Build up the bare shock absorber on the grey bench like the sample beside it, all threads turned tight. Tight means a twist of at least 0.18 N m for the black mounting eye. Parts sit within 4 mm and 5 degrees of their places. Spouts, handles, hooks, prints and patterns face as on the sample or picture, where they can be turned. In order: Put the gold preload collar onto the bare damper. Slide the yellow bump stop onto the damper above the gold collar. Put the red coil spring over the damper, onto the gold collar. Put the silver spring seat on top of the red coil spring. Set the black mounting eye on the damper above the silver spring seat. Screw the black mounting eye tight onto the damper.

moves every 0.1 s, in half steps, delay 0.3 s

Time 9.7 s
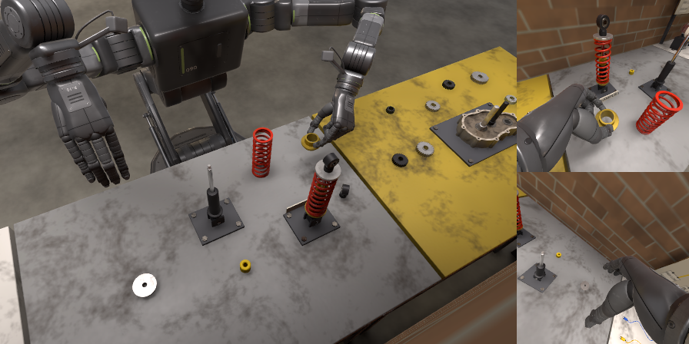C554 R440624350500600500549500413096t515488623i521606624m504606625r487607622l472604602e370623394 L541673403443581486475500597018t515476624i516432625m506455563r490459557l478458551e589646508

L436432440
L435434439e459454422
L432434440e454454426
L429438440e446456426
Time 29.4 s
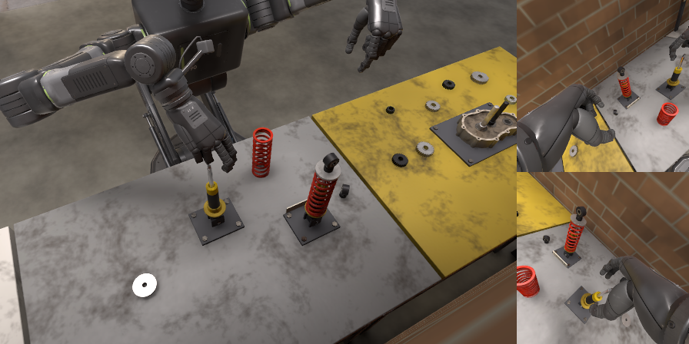C554 R484644369508599508570501428067t515506624i524588625m506588625r490540565l479539559e388627385 L557620415475597494475500597033t515486625i515421625m506456574r490460566l478461559e580615506

R563516586494498506500
R559532578495498504500
R547546563495500504500
R535550548
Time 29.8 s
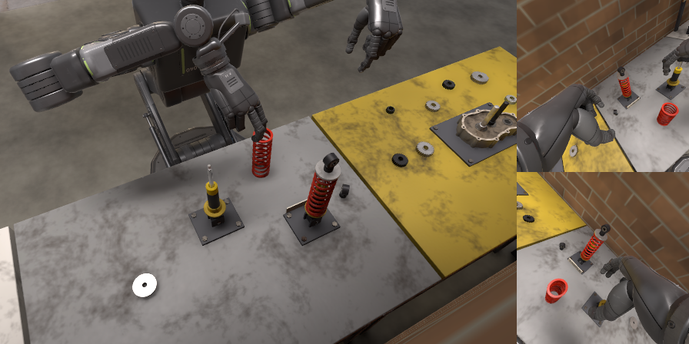C554 R499643387503600504570500428072t515503624i524590625m506590625r490540566l478539559e403617386 L558620415475597493475500597033t515486625i515421625m506456574r490460566l478461559e580616506

R520542528498500503500
R509530516
R500516507
hold
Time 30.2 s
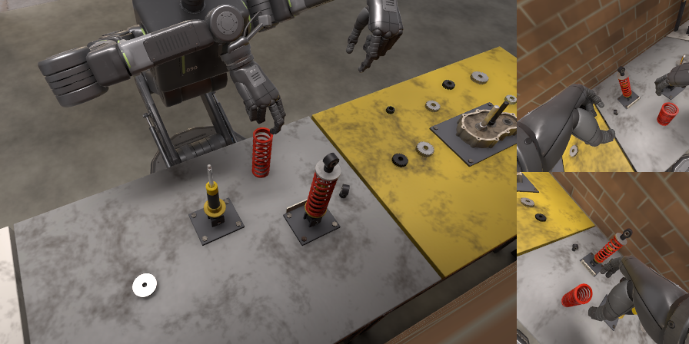C554 R508652399500600501570500428072t515503624i524590625m506590625r490540566l478539559e416614387 L558620415475597493475500597033t515486625i515421625m506456574r490460566l478461559e580616506

hold
hold
hold
hold
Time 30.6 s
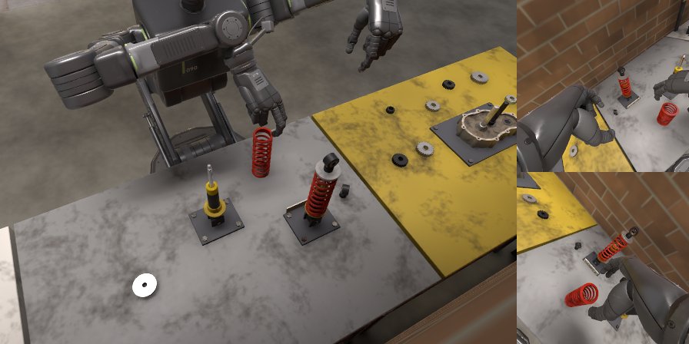C554 R509655400500600500570500429072t515503624i524590625m506590625r490540566l478539559e418615387 L558620415475597493475500597033t515486625i515421625m506456574r490460566l478461559e580616506

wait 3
R498506499
R498514499498500499500e497502498
R497526501
R496532502
R496542499
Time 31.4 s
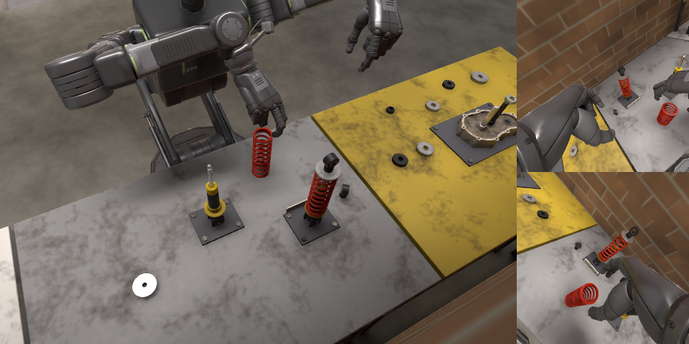C554 R509656400500600500570500429072t515503624i524590625m506590625r490540566l478539559e418615387 L558620415475597493475500597033t515486625i515421625m506456574r490460566l478461559e580616506

R497542501t500505500i500496500m500497500
R497534501t500507500i500494500m500495500
R496526502i500494500m500495500
R496516502t500505500i500494500m500495500
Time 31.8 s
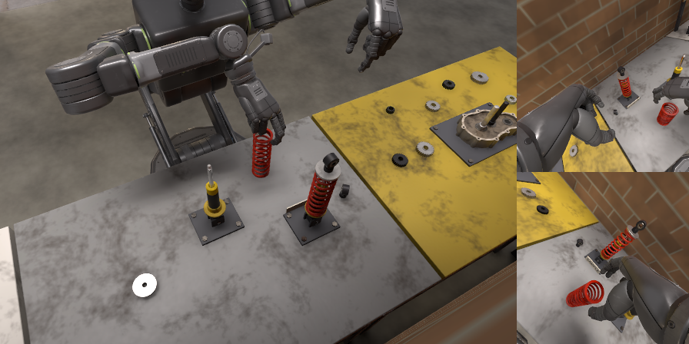C554 R509664400500600500570500429072t515503624i524590625m506590625r490540566l478539559e418618386 L558620415475597493475500597033t515486625i515421625m506456574r490460566l478461559e580616506

R497510501t500505500i500495500m500495500
Ri500495500m500495500
Rt500504500i500495500m500495500
Rt500504500i500495500m500495500
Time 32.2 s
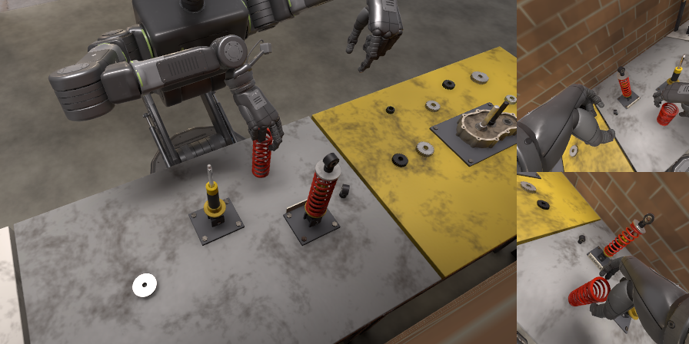C554 R509669400500600500570500429057t515511624i523582625m506584625r490540566l478539559e419621384 L558620415475597493475500597033t515486625i515421625m506456574r490460566l478461559e580616506

Rt500504500i500495500m500495500
Rt500504500i500496500m500495500
Rt500499500i500501500m500495500
Rm500496500
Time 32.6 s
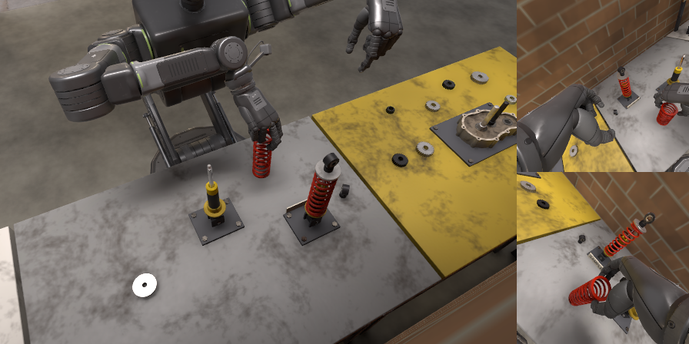C554 R509670400500600500570500429046t515515624i524576625m506577625r490540566l478539559e419621384 L558620415475597493475500597033t515486625i515421625m506456574r490460566l478461559e580615506

Rm500499500
Rt500507500i500497500m500499500
R497492501t501513499i500494500m500497499r500500497l501500498
R498480499t501516498i499492499m500494498
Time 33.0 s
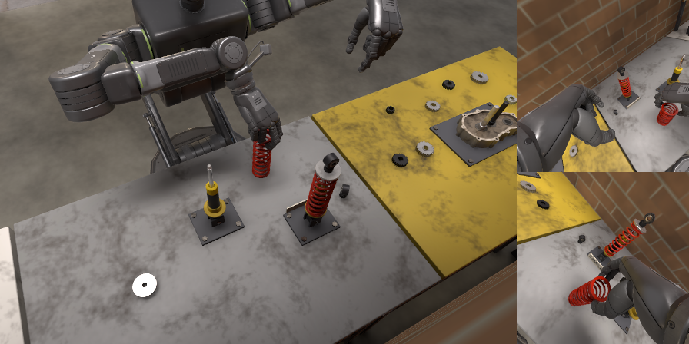C554 R509669400500600500570500429046t515514624i524577625m506572625r490540566l478539559e419621384 L558620415475597493475500597033t515486625i515421625m506456574r490460566l478461559e580616506

R499460494m500492498r500500497l501501497
R498438492t500515497i499491498m500490497r500500497
R498420484r500500497l500500498
R500404476i500493499r500500497l500500498
R497398464e492464519
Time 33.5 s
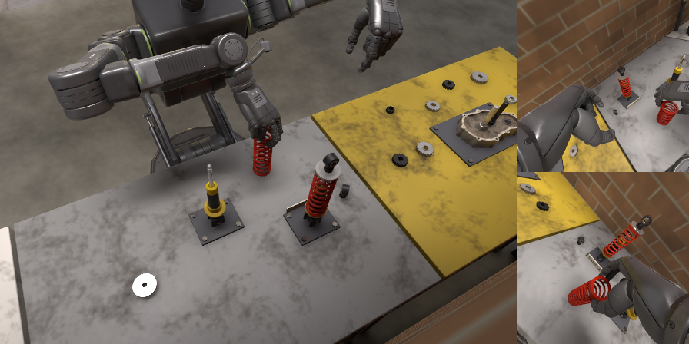C554 R509666399500600500570500429042t515517624i523575625m506573625r490540563l479539557e418619385 L558620415475597494475500597033t515486625i515421625m506456574r490460566l478461559e580616506

R497398457t502516497r500501497l500501498
R495400446
R494404441
R489412435t502515498i499493499r499501499l500501498
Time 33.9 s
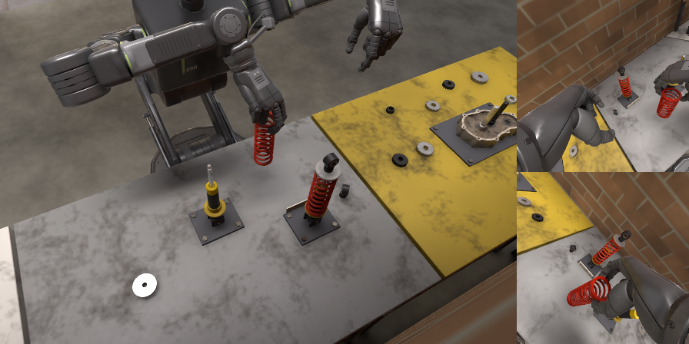C554 R509648395500600500570500429042t514517624i524574625m507573625r490540559l479540554e417613388 L558620415475597493475500597033t515486625i515421625m506456574r490460566l478461559e580616506

R482416430
R473420429
R463426429r500501499
R450432431
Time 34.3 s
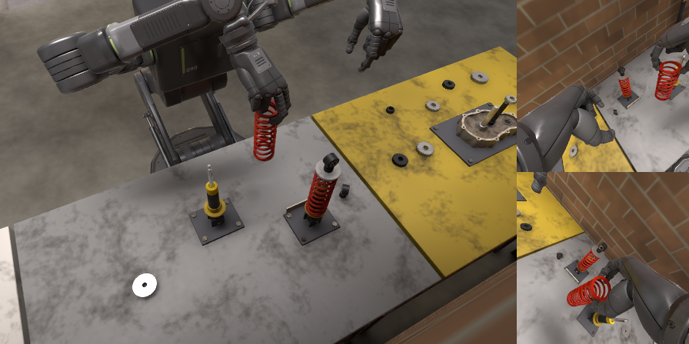C554 R508629382500600500570500429041t515517624i524574625m507573625r490541557l478541552e417609391 L558620415475597493475500597033t515486625i515421625m506456574r490460566l478461559e580616506

R438438434
R425446443
R416458453
R412470463
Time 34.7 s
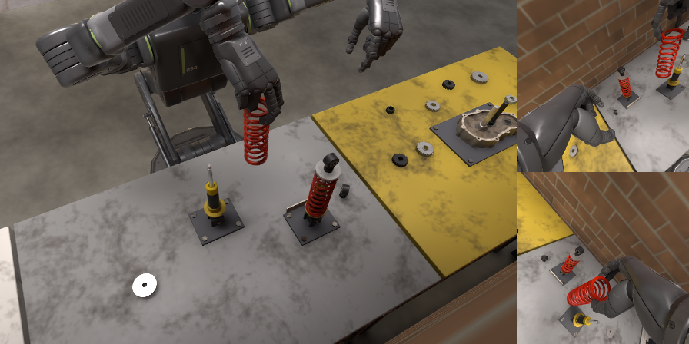C554 R502614367500600500570500429042t516517624i524574625m507572625r490542556l478542551e417606392 L558620415475597493475500597033t515486625i515421625m506456574r490460566l478461559e580616506

R420482475
R437492486
R457500495
R476502500
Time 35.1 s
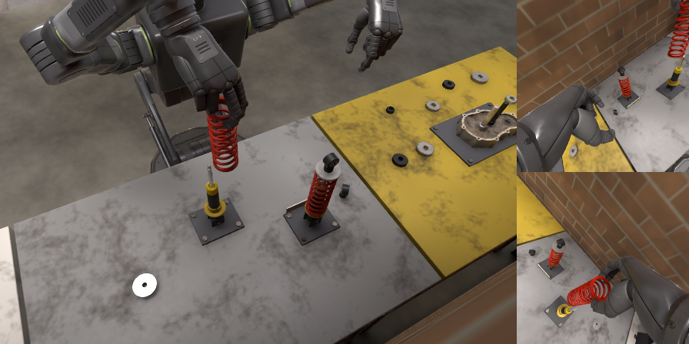C554 R485605357500600500570500429042t516517624i524574625m507572625r490542556l478542551e409605393 L558620415475597493475500597033t515486625i515421625m506456574r490460566l478461559e580616506

R489502502
R498500503502500501500
hold
R499496502
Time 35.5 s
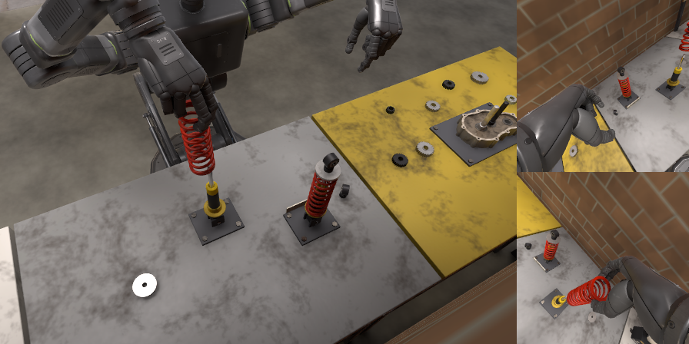C554 R476605355500600500570499429042t516517624i524574625m507572625r490542556l478542551e402607392 L557620415475597493475500597033t515486625i515421625m506456574r490460566l478461559e580616506

hold
R498496503
R502500508497500501500
R508504513
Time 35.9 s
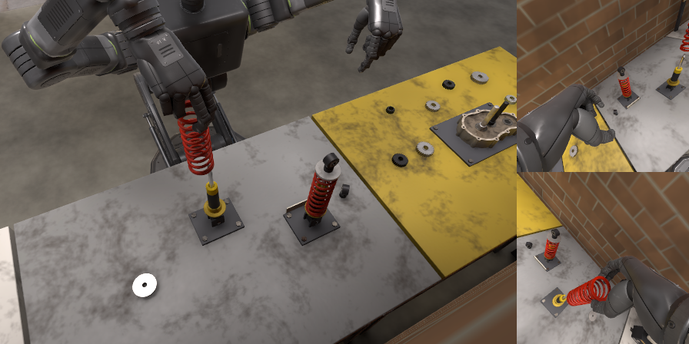C554 R476605355500600500570500429042t516517624i524574625m507572625r490542556l478542551e402607392 L558620415475597494475500597033t515486625i515421625m506456574r490460566l478461559e580616506

R513512516497500501500e497500501
R515522517496500502500
R510538517
R508554513497500501500
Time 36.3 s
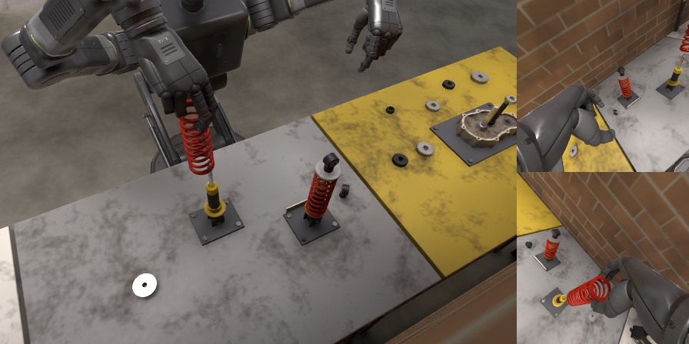C554 R476606356499600499570500429042t516517624i524574625m507572625r490542556l478542551e402607392 L557620415475597494475500597033t515486625i515421625m506456574r490460566l478461559e580616506

R504568508
R499576504
R498580503
R497580501
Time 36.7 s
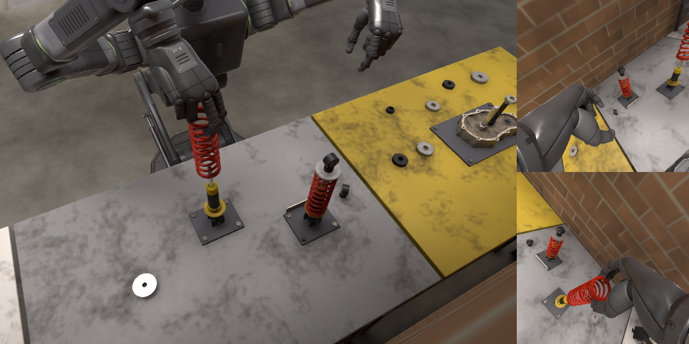C554 R479613359498600497570499429042t516517624i524574625m507572625r490542556l478542551e399610391 L558620415475597493475500597033t515486625i515421625m506456574r490460566l478461559e580616506

R499576502
R499572502e478528493
R499564502
R498554503
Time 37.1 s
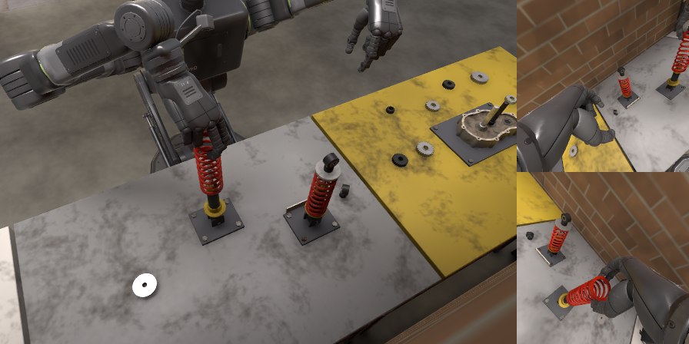C554 R479630359498600496570499429042t516517624i524574625m507572625r490542556l478542551e393618387 L558620415475597494475500597033t515486625i515421625m506456574r490460566l478461559e580616506

R498544503
R499534502
R499524502
R499518502
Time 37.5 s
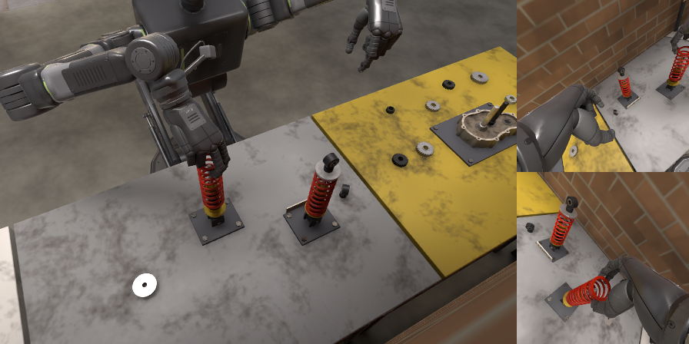C554 R479644359498600497570499429042t516517624i524574625m507572625r490542556l478542551e389624386 L557620415475597493475500597033t515486625i515421625m506456574r490460566l478461559e580616506

R499512502
R499508502
hold
Rt500516498m500492498r500501500
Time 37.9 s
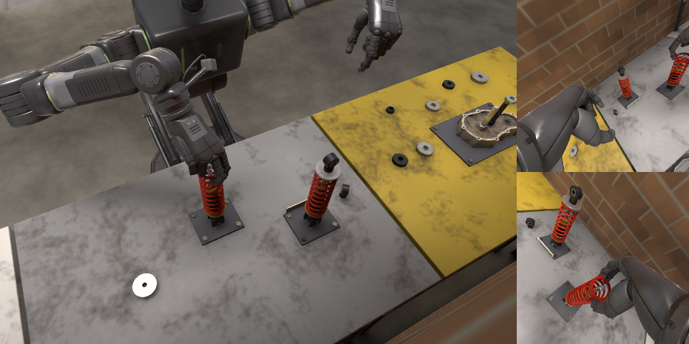C554 R479650359498600497570499429042t516517624i524574625m507572625r490542556l478542551e388627385 L558620415475597494475500597033t515486625i515421625m506456574r490460566l478461559e580616506

hold
hold
Rt500508499i499497500m500496499
Rt501500500i500500501m500499500r500499500
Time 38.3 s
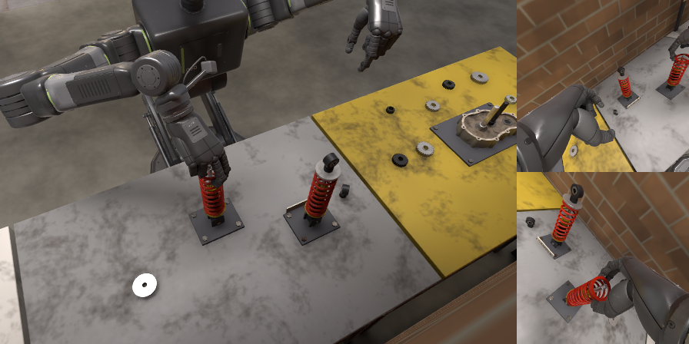C554 R480651359499600496570498429042t516516624i524573625m507572625r490543556l478542551e388627385 L557620415475597493475500597033t515486625i515421625m506456574r490460566l478461559e580616506

Rt501499500i500501500m500501500
Rt501498500i500501500m500502500
Rt500498500i500502500m500503500
Rt500497500i500503500m500503500
Rt500493500i500510500m500510500r500500503l500499503
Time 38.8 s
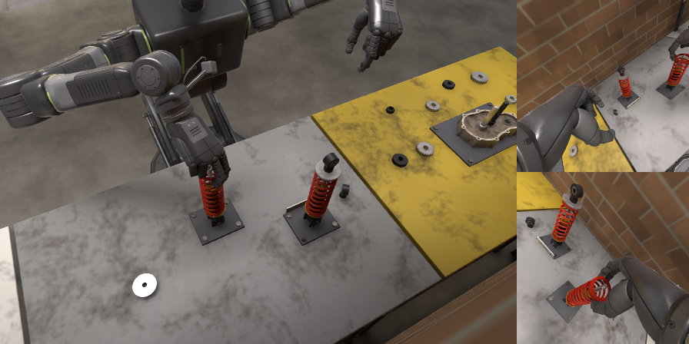C554 R480651359499600496570498429044t515515625i524575626m507573625r490542556l478542551e388627385 L558620415475597494475500597033t515486625i515421625m506456574r490460566l478461559e581616506

Rt500491500i500512500m500513500r500499504
Rt500494500r500497504l501498506
Rr500499505
Rr500500504l500500503
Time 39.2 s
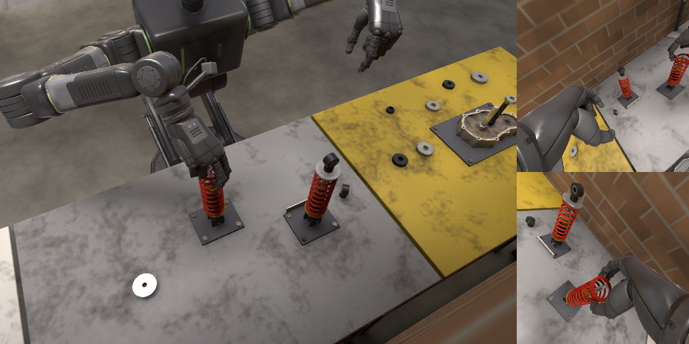C554 R480652359498600497570499429053t515511625i524580626m507578625r490542557l478541552e388627385 L558620415475597494475500597033t515486625i515421625m506456574r490460566l478461559e580616506

Rr500501503l500500502
Rr500500502l500500502
R499496502r500500502
R499490502
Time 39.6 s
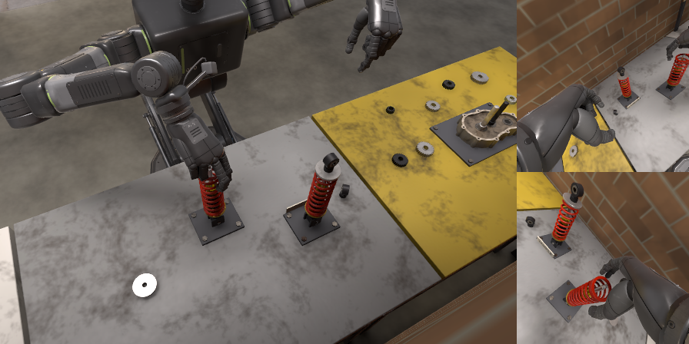C554 R479652359498600497570499429068t515505625i524588626m507588625r490540563l479539557e388627385 L557620415475597494475500597033t515486625i515421625m506456574r490460566l478461559e580616506

R499482502
R496472499
R493462496
R485462487500502500500t500498500i500502500m499502500
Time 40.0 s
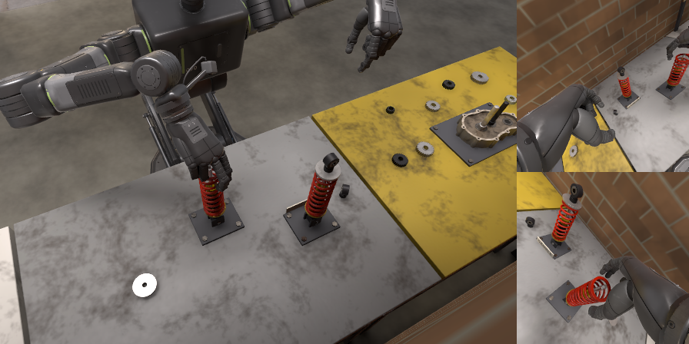C554 R479651359498600497570499429069t515505625i524588626m507588625r490541566l478539559e388627385 L557620415475597494475500597033t515486625i515421625m506456574r490460566l478461559e580616506

R475470473500504500500
R460492459500506500500
R449518444501508498500
R441542437501510498500
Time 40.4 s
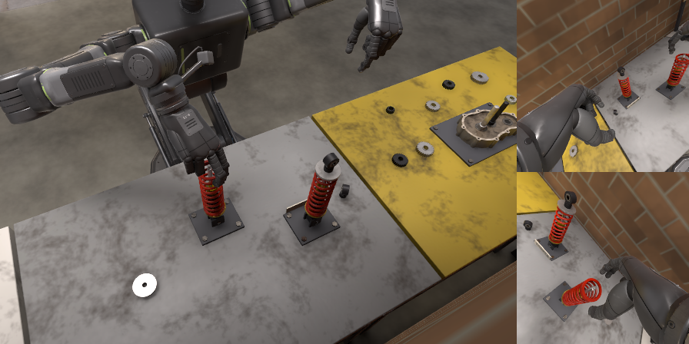C554 R478644357498600497569499428070t515504625i524590626m506589625r490541566l478539559e388625386 L558620415475597493475500597033t515486625i515421625m506456574r490460566l478461559e580616506

R439558433501512498500e461532505
R440566435500512500500
R441570437500512500500
R443574438501510498500
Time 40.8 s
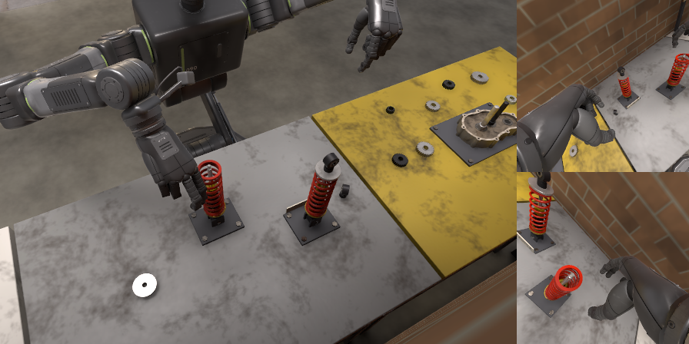C554 R467649345499600498565499424072t515503625i524590626m506590625r490541566l478539559e383629386 L557620415475597494475500597033t515486625i515421625m506456574r490460566l478461559e581616506

R446576440501510498500
R445578442500512500500
R450580445500512500500
R454578450501510498500
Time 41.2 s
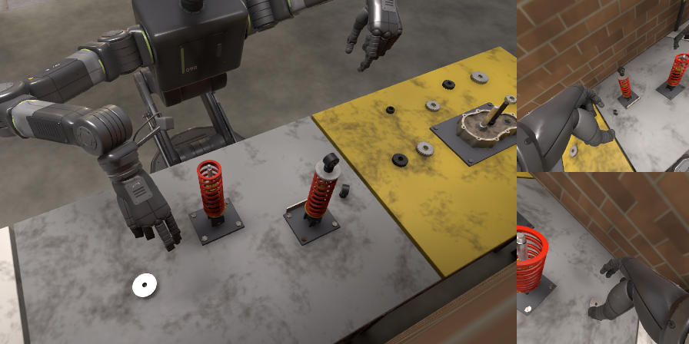C554 R455664332499600499559499419072t515503625i524590626m506590625r490541566l478539559e375636387 L557620415475597493475500597033t515486625i515421625m506456574r490460566l478461559e581616506

R462570460501510498500
R471556471500508500500
R485540483
R491522492498504499500
